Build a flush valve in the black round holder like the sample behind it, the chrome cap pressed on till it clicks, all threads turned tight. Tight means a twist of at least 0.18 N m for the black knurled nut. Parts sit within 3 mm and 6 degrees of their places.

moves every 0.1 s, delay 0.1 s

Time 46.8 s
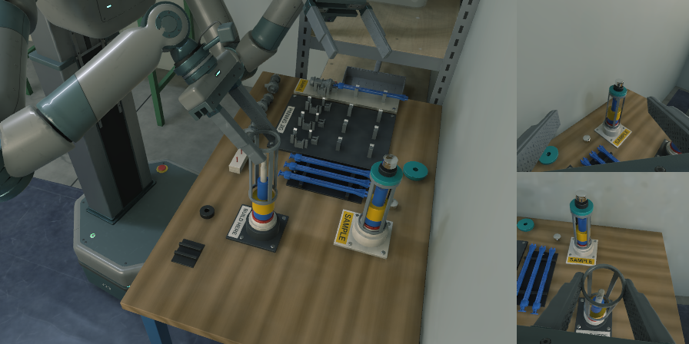C545 R510638402563574476464500407057e404619373 L557621457532535412412477459128e488668523

R499530501
R499534501
R499530501
R499523501
R499517501
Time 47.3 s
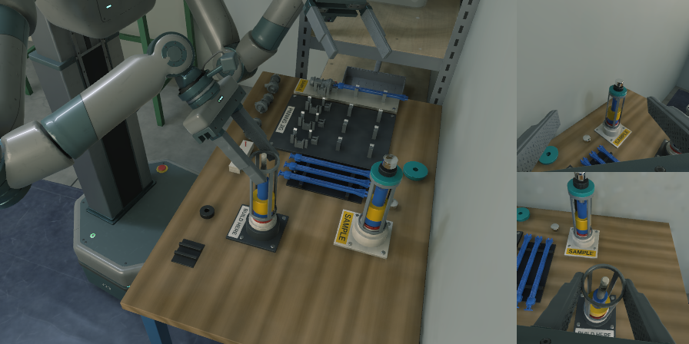C545 R510651402562574476464501407057e400626374 L557621457532535412412477459128e488668523

R499514501e495502500
R499510501e497500500
Re499500500
hold
hold
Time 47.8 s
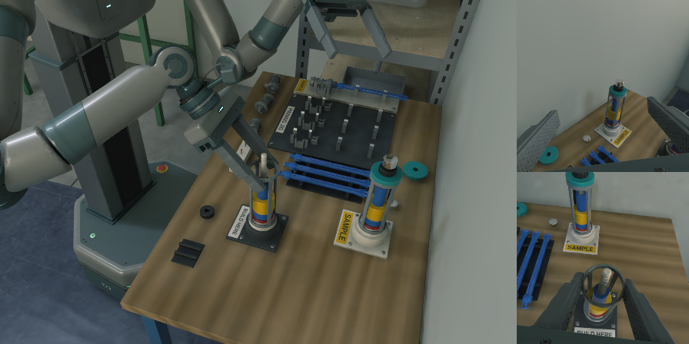C545 R510655402563574476464501407057e398627375 L557621457532535412412477459128e488668524

R500500501500499500523
hold
R499500500500500500500
hold
R496494502 L503506500501499500460
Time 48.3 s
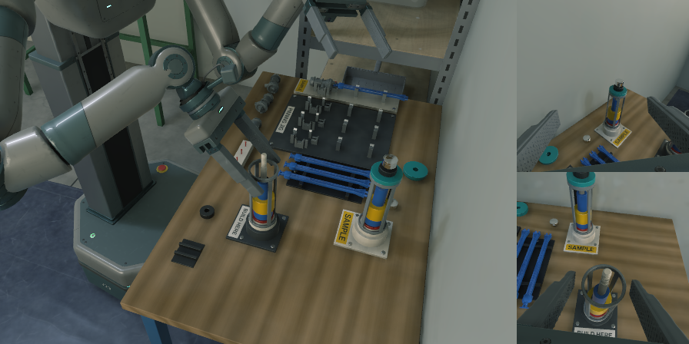C545 R510655402563574477464501407080e398628375 L557621457532535412412477459128e488668524

R490484503 L510516498503498500460
R485473502 L520530496506497501465
R482466498 L528543494509495501500
R484465491 L534551494512493501500
R488466482 L537555493514492501500e507501508
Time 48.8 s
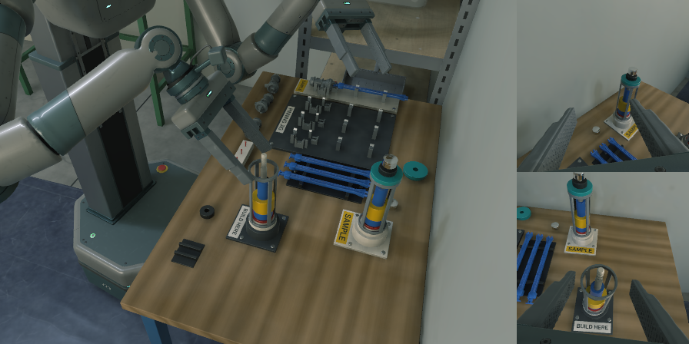C545 R505645401563574476464501407080e396623373 L565633455536542417414480453078e488669525

R493468472 L538556494515492501500e510498507
R498469463 L538557494516491501500e511496504
R500474461 L538556495516491501500e511493500
R501482467 L537555494515491501500e513491497
R501489478 L537554494514492501500e514488496
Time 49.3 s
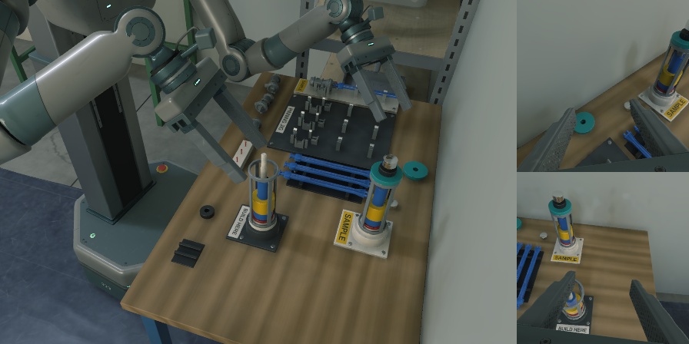C545 R503632387562575477464501407080e391614369 L583658452544561434421491439078e492668527

L535553494513493501500e515487495
L531544495510494501500e514487496
L523534497506496500500
R499500501 L514520498
L506510500501499500500
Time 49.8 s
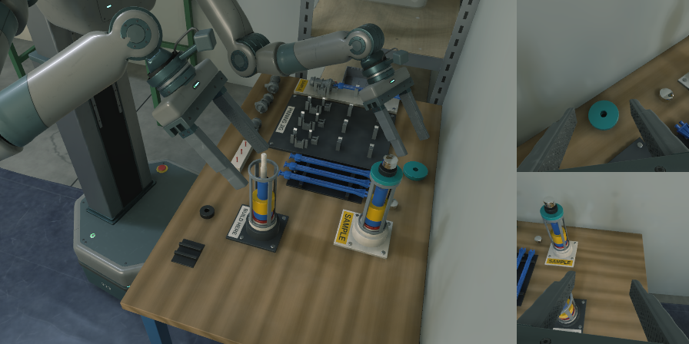C545 R504630383563574477464501407080e389612369 L597678450548571449427500432078e498663526

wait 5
L499500501
hold
hold
L501508498
L504516495
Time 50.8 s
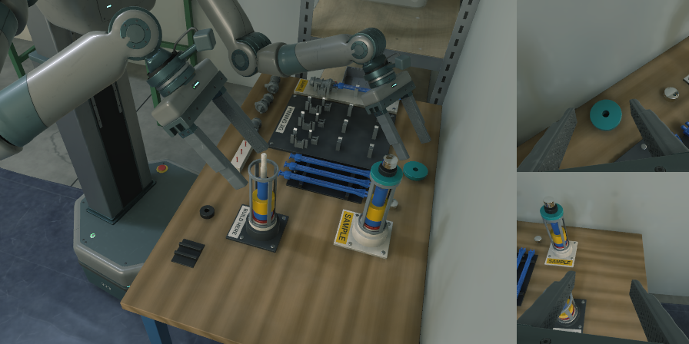C545 R504630383563574476464501407080e389612369 L598679450548572449427500431078e498662526

L506524492
L508527491
L507525492
L505519494
L502511497
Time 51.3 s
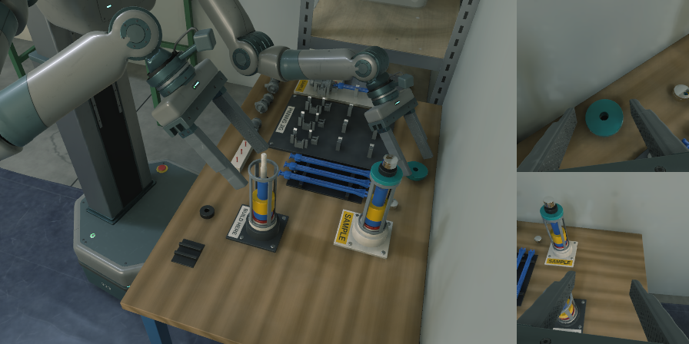C545 R504630383563574476464501407080e389612369 L601690446548572449427500431078e499661525

hold
hold
hold
L500500501500500500474
L500501501
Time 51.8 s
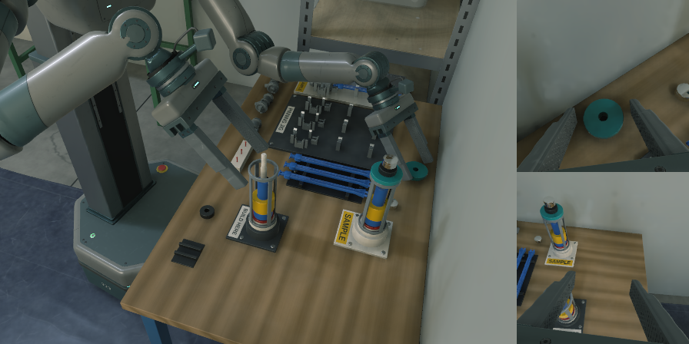C545 R504630383563574476464501407080e389612369 L601692445548572449427500431073e499661525

hold
hold
L499501501500500500493
L499501501500500500504
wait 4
L495488499500502500500
L489476496500504500500e502498500
L477462489500509499500
